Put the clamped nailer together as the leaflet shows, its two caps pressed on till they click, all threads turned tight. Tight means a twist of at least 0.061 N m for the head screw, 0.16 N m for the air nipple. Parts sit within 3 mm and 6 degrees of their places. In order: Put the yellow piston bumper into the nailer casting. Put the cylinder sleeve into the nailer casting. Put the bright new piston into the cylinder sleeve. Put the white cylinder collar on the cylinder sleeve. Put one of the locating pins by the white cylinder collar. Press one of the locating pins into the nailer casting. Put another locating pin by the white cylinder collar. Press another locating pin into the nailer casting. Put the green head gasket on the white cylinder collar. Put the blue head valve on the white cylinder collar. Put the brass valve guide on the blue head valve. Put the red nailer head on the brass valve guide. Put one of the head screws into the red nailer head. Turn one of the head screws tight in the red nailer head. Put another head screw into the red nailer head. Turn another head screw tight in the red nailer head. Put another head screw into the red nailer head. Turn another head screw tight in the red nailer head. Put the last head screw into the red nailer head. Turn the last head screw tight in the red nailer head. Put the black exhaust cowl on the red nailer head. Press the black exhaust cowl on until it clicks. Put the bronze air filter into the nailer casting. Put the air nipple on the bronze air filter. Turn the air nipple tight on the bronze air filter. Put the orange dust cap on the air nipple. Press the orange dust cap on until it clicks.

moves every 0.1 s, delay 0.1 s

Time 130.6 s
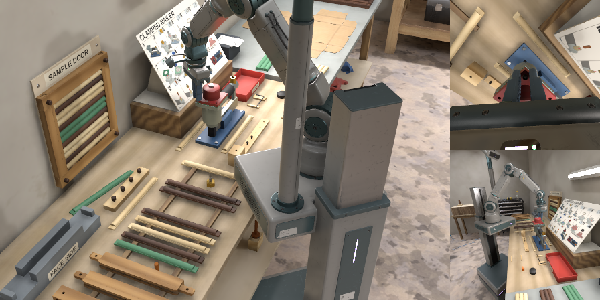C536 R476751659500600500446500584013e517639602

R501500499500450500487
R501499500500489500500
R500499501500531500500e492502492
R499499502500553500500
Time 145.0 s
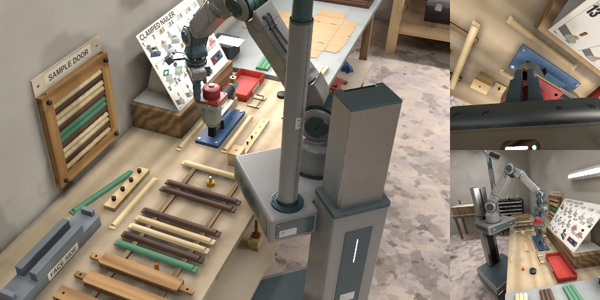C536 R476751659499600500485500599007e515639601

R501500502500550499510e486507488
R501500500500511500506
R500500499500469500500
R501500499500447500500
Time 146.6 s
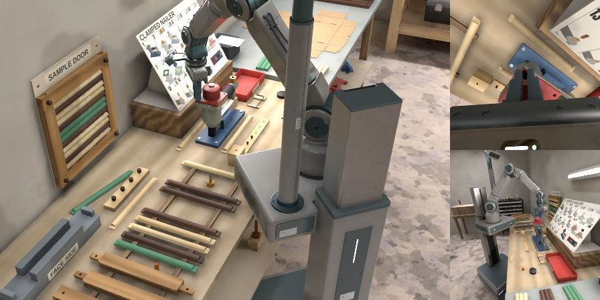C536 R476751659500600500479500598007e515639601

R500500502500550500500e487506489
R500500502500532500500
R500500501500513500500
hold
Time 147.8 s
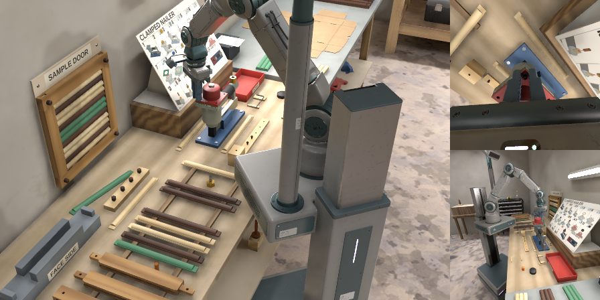C536 R476751659500600500442500582012e517639603

R502499498500454500488
R500499500500491500500
R499500501500532500500
R499500501500553500500
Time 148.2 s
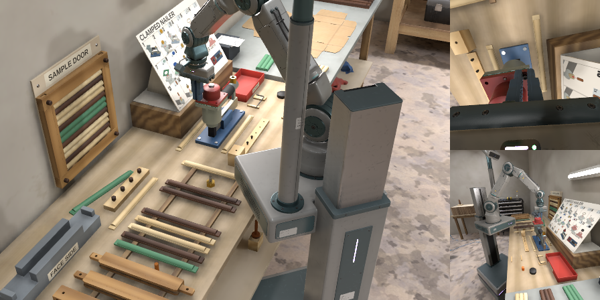C536 R477751659500600500417500556007e520637606

R499500502500558500500e485505487
R500500502500558500500
R500500502500557500500
R501500502500557500500
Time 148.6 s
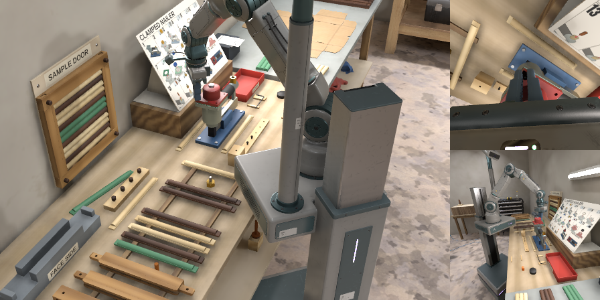C536 R476751659500600500485500599007e515639601

R501500502500550499510e486507488
R501500501500511499506
R500501499500469500500
R501500498500447500500e513493510
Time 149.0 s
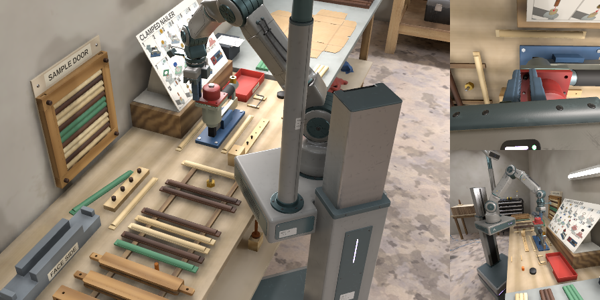C536 R476751660500600500524500597013e511641598

R501499498500443500500
R500500497500442500500
R501500499500442501500e513495510
R502500499500443501500
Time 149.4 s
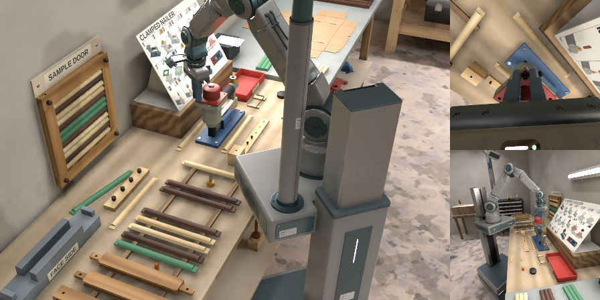C536 R476751659500600500445500584013e517639603

R501500498500451500487
R500499500500489500500
R500499501500531500500
R499499501500553500500
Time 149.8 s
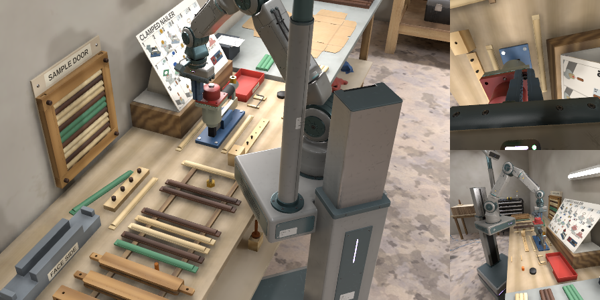C536 R477751659500600500417500556007e520637606

R499499502500558500500e485505486
R500499502500558500500
R500499502500557499500
R501499502500557499500
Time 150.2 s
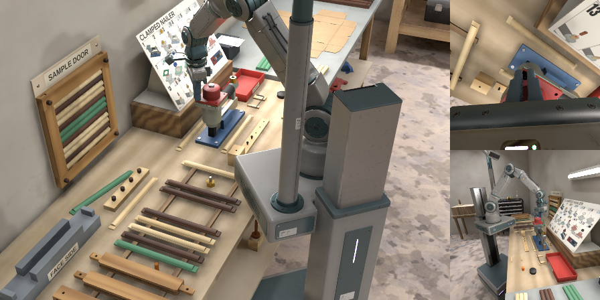C536 R476751660500600500485500599007e515639601

R501499502500550500510e486507488
R501499501500511500506
R500500499500469500500
R500500498500447500500
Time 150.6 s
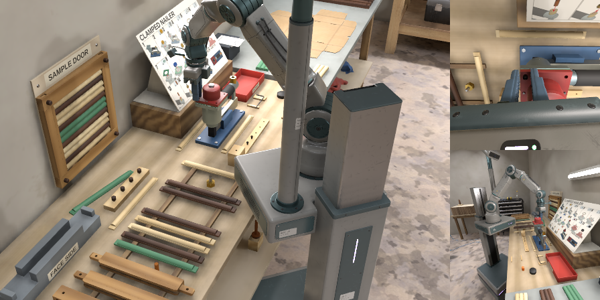C536 R476751660500600500524500597017e511641597

R500500497500442500500
R500500497500442500500e512494510
R501500499501443500500
R502500499500443500500
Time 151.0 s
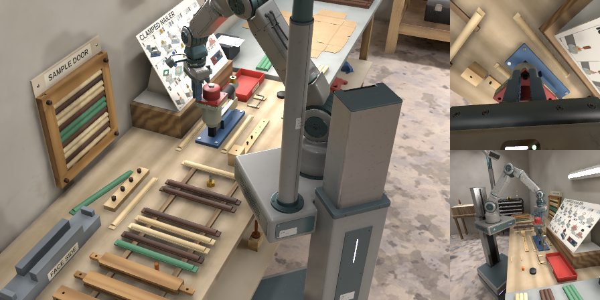C536 R476751659500600500445500584013e517639602

R502500498500450500487
R501499500500489500500
R500499501500531500500e492503491
R499499501500553500500
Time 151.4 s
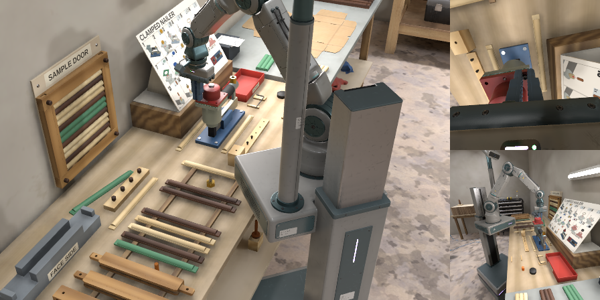C536 R477751659500600500417500556007e521637606

R499499502500558500500
R500499502500558500500
R500499502500557500500e485506487
R501499502500557500500
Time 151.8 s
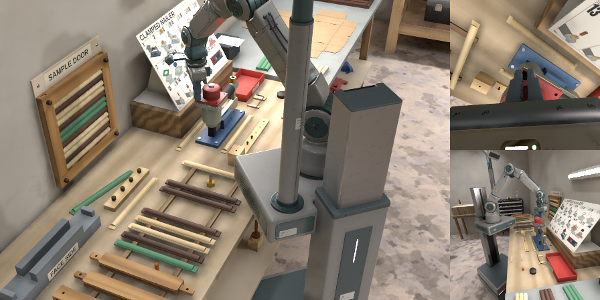C536 R476751660500600500485500599007e515639601

R501499502500550500510
R501499501500512500505
R500500499500469499500e505497505
R500500498500447500500
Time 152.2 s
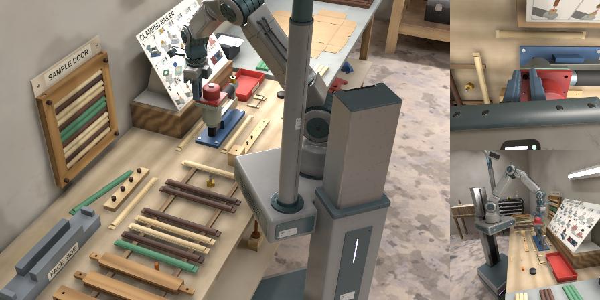C536 R476751660500600500525500597012e511641598

R500500497500443500500
R501500498500443500500
R501500498500442500500e512495510
R501500498500442500500
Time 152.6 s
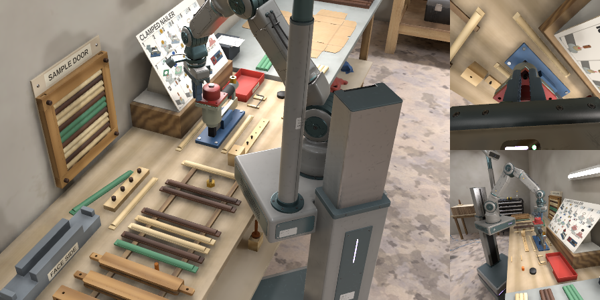C536 R477751659500600500437500578012e518638604

R501500498500450500488
R501499500500488500500
R500500501500528500500e493502493
R500500502500550500500
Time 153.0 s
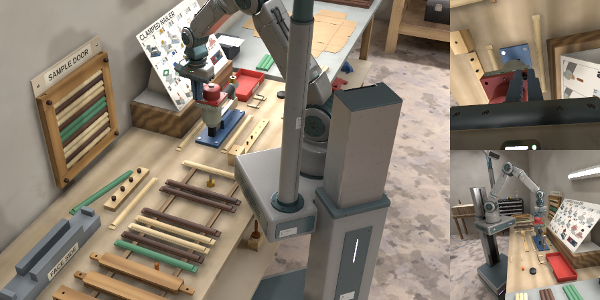C536 R477751659500600500417500555007e520637606

R500500502500555500500
R500500502500555500500e487505488
R500500502500554500500
R500500502500554500500
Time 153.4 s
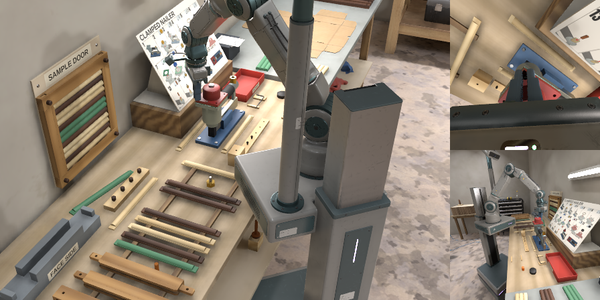C536 R476751659500600500479500598007e516639602

R501500502500551500500e486507488
R501500501500533500500
R500500501500513499500
hold
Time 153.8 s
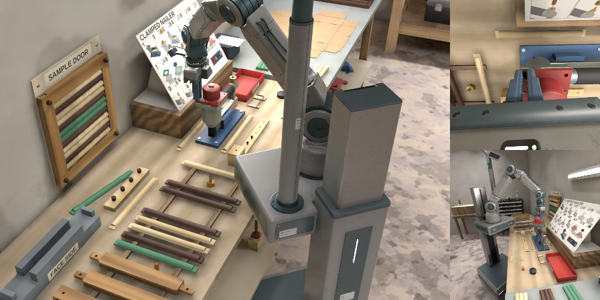C536 R476751660500600500536500593007e511641597

R500500501500500500500
R500500500500496501510
R500500500500478500506
R501500499500458500500
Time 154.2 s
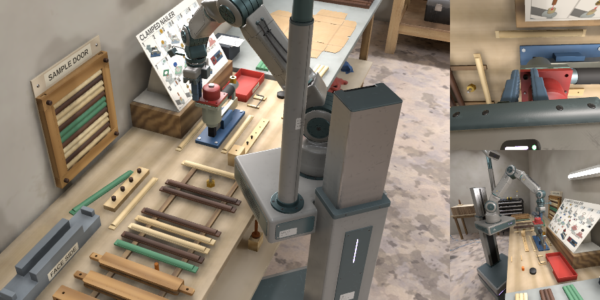C536 R476751660500600500532500595017e510641597

R500500498500448500500
R500500497500446500500e512494510
R500500498500446500500
R501499498500446501500
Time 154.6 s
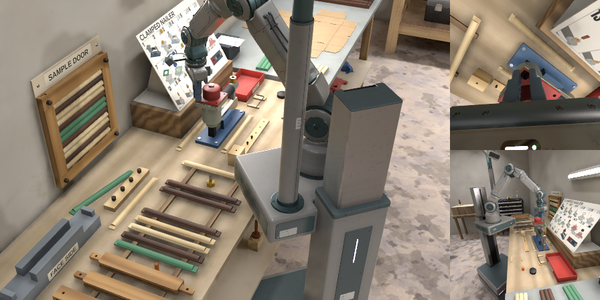C536 R476751659500600500459500591013e515639601

R502499499500446500500
R502500499500454500487e509497507
R500500500500490500500
R499500500500530500500
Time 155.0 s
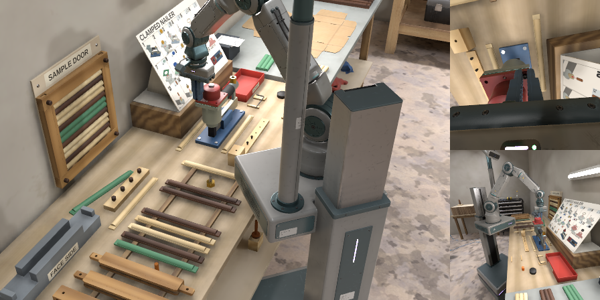C536 R477751659500600500411500546007e520637606

R499500501500551500500
R499500501500552500500e487505489
R500500501500533500500
R500500500500513500500
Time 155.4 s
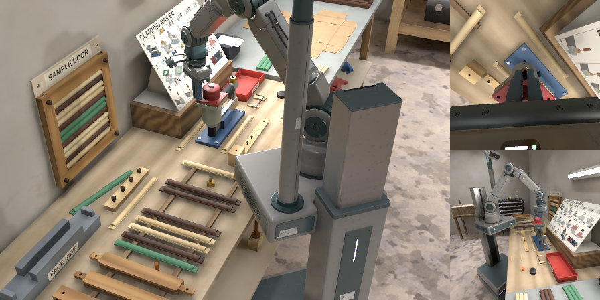C536 R476751659500600500457500590007e517638603

hold
hold
R500500501500521500500
R500500501500539500500
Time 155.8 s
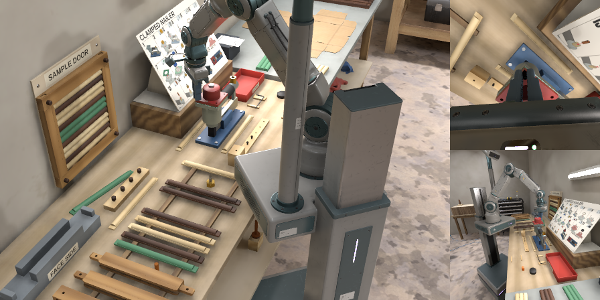C536 R476751659500600500464500593007e516639602

R500500501500531500500
hold
hold
hold
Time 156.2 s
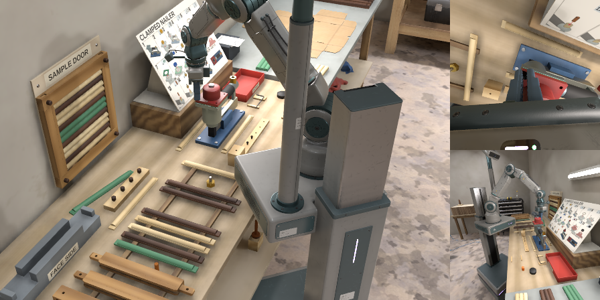C536 R476751660500600500498500600006e514640600

R501501501500522500500e492504494
R501501502500540500500
R500500501500532500500
R500500501
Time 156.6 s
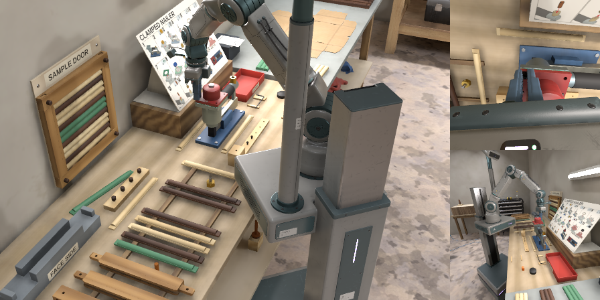C536 R476751660500600500532500595007e511641598

hold
hold
R500500500500500500510
R500500500500500500506
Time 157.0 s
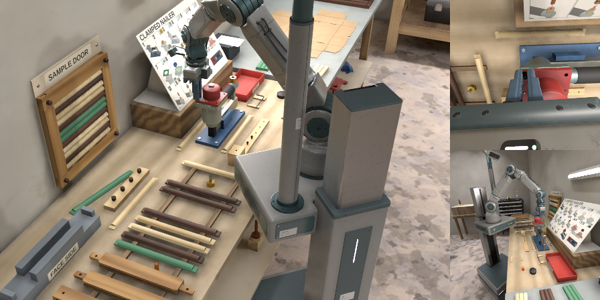C536 R476751660500600500536500593010e511641597

hold
hold
R500500500500494500500
R500500500500483500500
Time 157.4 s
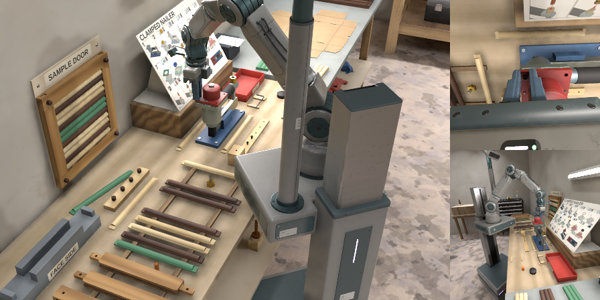C536 R476751660500600500535500594013e511641597

R500495500500481500500
R501485500500489500500
R508475499500494500505
R520469500500494500500
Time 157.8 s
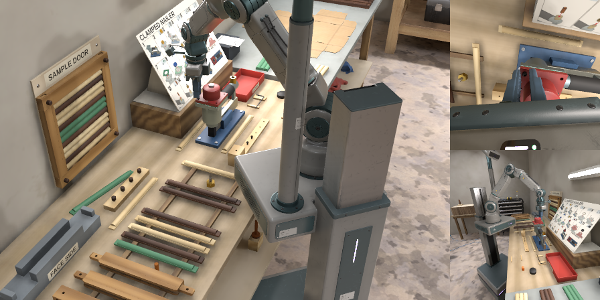C536 R476747660500600500516500599013e514639598

R534471500500491500504e529480492
R551476501500489499500e534479493
R553490500500487500500e532483497
R549508501500486499500
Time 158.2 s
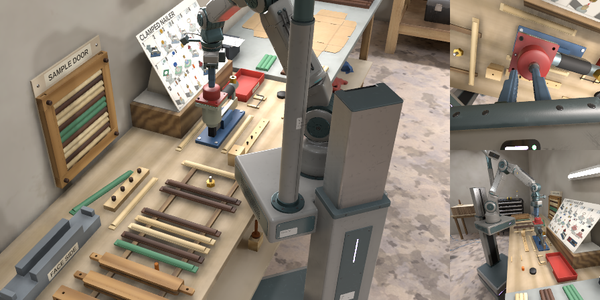C536 R492736660499600500501500600022e525631595

R544522501500487499500
R538533501500490499500
R531542500500492499500
R525546500500493500500
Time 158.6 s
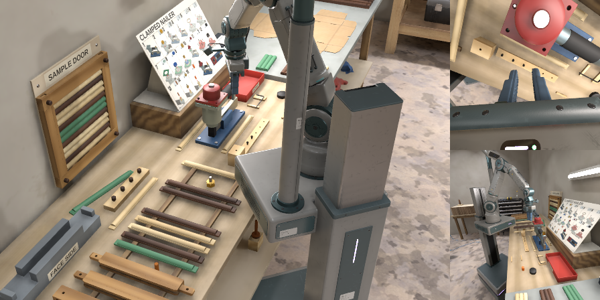C536 R509747661500600500484500599022e532629598

R523547500500493500500
R524547501500494500500e489517531
R522548501500494500500
R520548500500494500500
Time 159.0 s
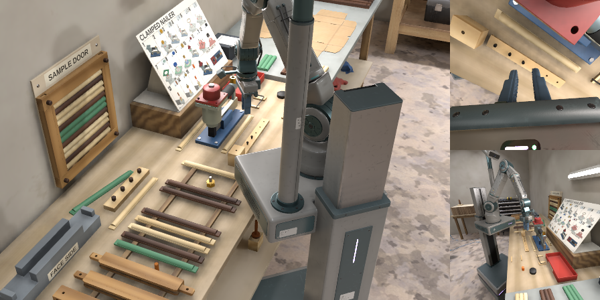C536 R519767661500600500475500597022e528635610

R516544500500496500500
R510537500501498500500
R504524500501499500500
R501511499
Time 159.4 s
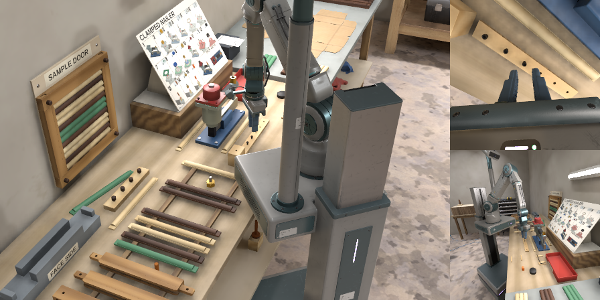C536 R525785661500600500469500595022e528645627

hold
hold
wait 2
R500506500
R500512500
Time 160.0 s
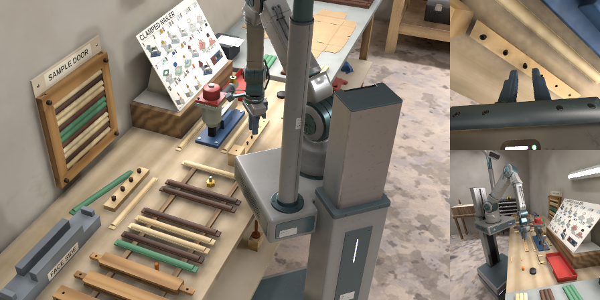C536 R525786661500600500469500595022e528645628

R500514501
R500511500
R500506500
hold
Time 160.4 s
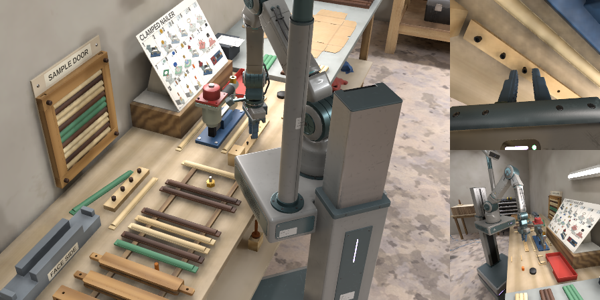C536 R525791661500600500469500595022e528649632

hold
hold
R500500500500500500478
hold
hold
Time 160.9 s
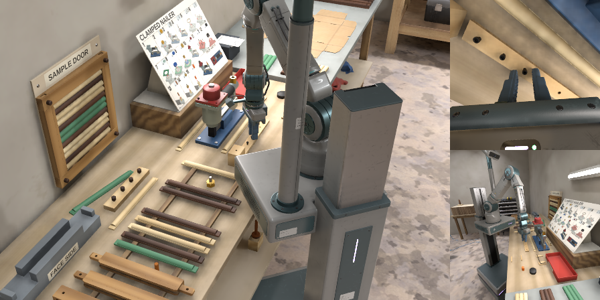C536 R525791661500600500469500595013e528649633

hold
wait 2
R500491500
R500482500
R500473500e500483477
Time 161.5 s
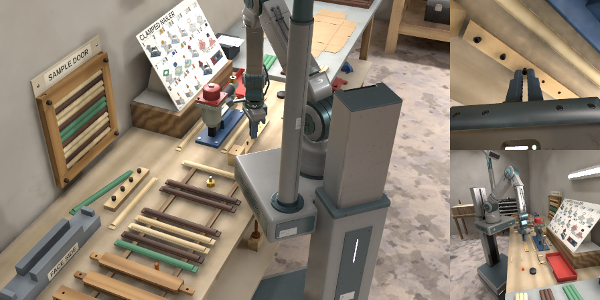C536 R525790661500600500469500595007e528648632

R499467501500499500500e500480472
R492458503500493500500e501477466
R484453505500487500500e504477464
R478453507500483500500e506481468
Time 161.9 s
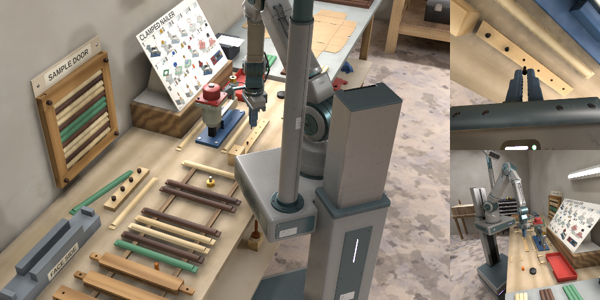C536 R523776661500600500466500594007e528640620

R476457508499481500500
R475460509500480500500
R475463509500481500500
R475465509500481500500
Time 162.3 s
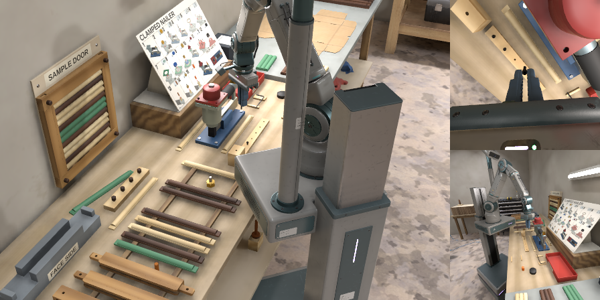C536 R514758664500600500442500582007e531633609

R476469509500481500500
R476476508500481500500
R478484507500483500500
R486498505500489500500
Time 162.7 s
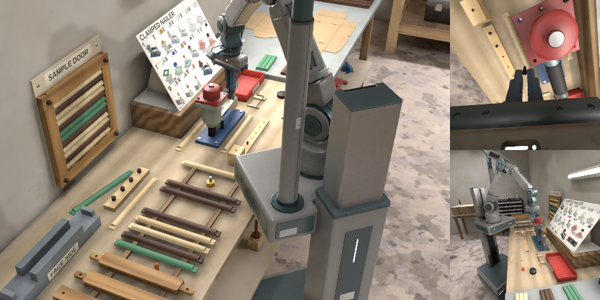C536 R503744668500600500422500563007e534631606

R495508502
R500509500
hold
hold
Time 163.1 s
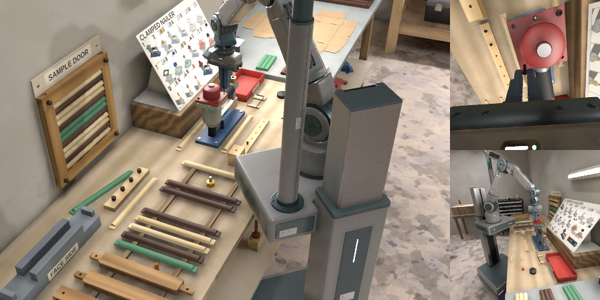C536 R500745669500600500416500555007e532632608

hold
R500501501
R501502501
R501502501
R501502500
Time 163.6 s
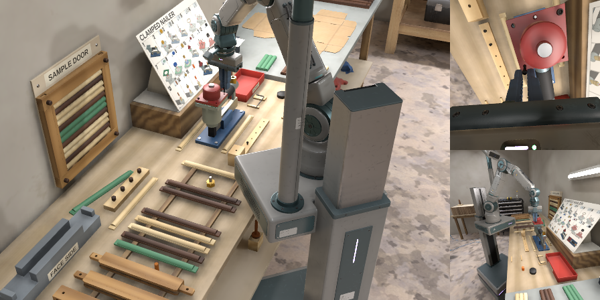C536 R500746669500600500416500555007e532632608

R500502500
R500503500
R500502500
R500502500
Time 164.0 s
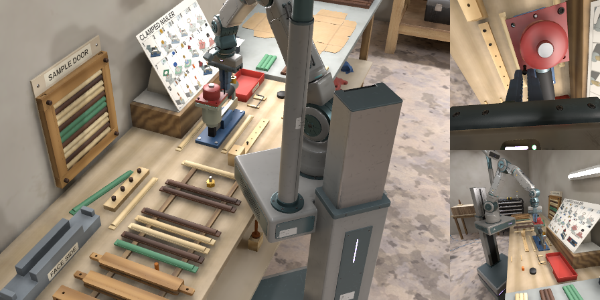C536 R500747669500600500416500555007e531633609

hold
hold
hold
R500505499
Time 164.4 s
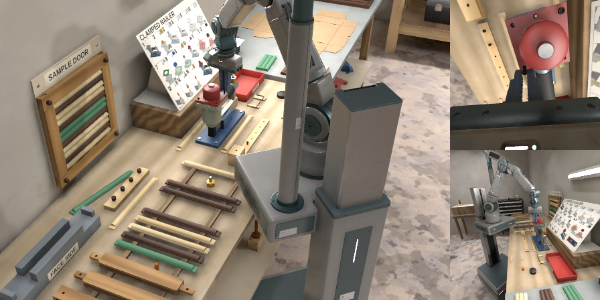C536 R500748669500600500416500555007e531633609

R500509499e494504501
R500508500
hold
hold
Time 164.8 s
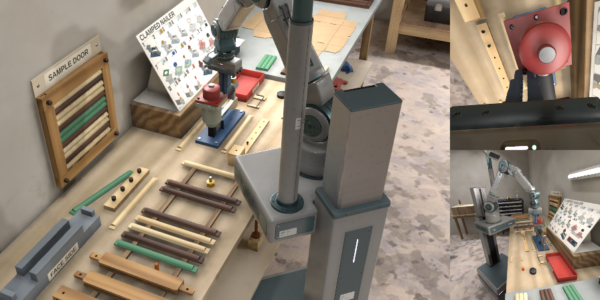C536 R500750669500600500416500555006e529634609

R501501499500520500500
R502501499500540500500
R502501498500550500500
R501501498500551500500e486503491
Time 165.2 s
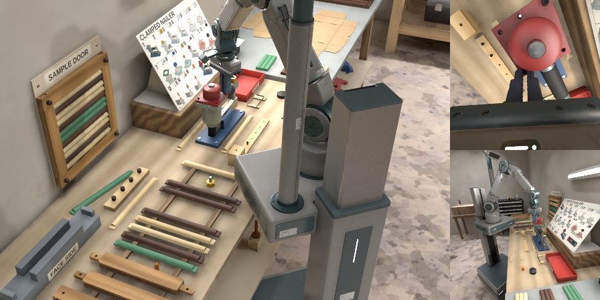C536 R500750669500600500441500581006e528634608

R501501498499551500500
R501501498499551500500
R500501498500551500500e485505490
R500501499500544500510
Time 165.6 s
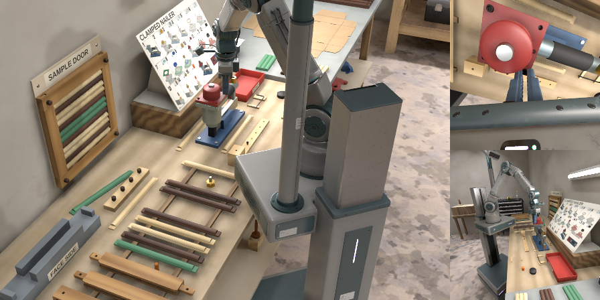C536 R500750668500600500510500599006e523635605

R500501501500508499506
R501501502500468499500
R501500503500447500500e514496510
R500500502500443500500
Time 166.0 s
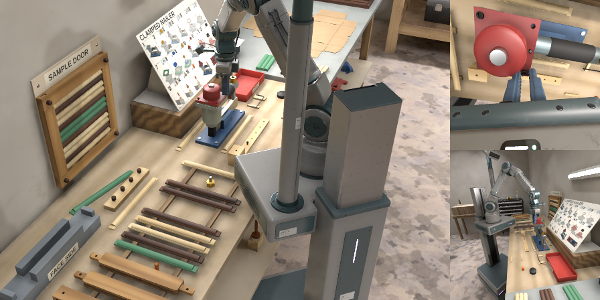C536 R500750668500600500505500600012e522636604

R499500502500442500500
R499499502500442500500e513497510
R499499502500443501500
R498500501500451500488
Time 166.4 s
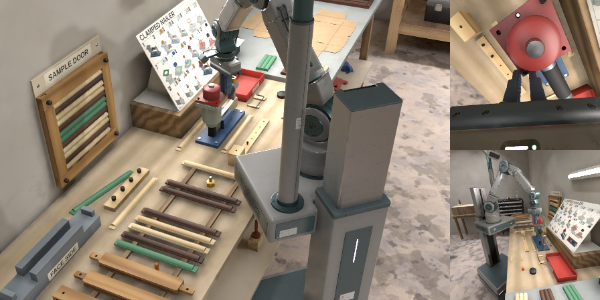C536 R500750669500600500429500571012e528634608

R500500500500489500500
R502500499500530500500e492501494
R502500498500553500500
R502500498500558500500
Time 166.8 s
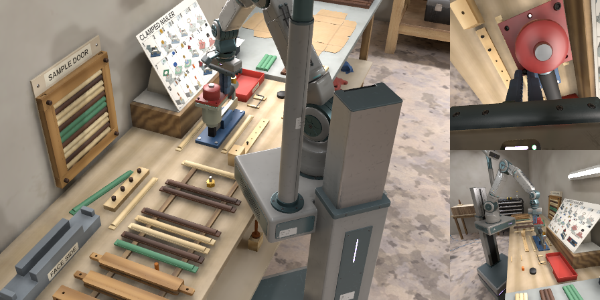C536 R500750669500600500429500571007e529634609

R501500498500558500500e485504489
R501500498500557500500
R500500498500557500500
R500500499500550500510
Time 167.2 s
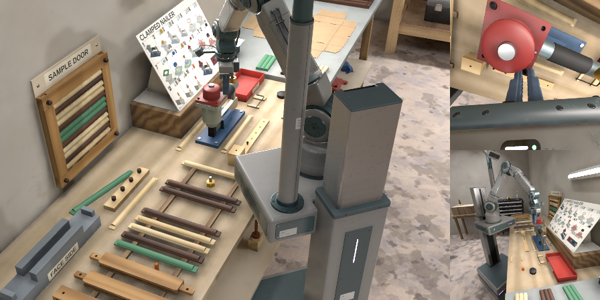C536 R500750668500600500505500600007e523635605

R500500500500512500506e495502497
R500501501500469500500
R501501502500447500500
R500500503500443500500
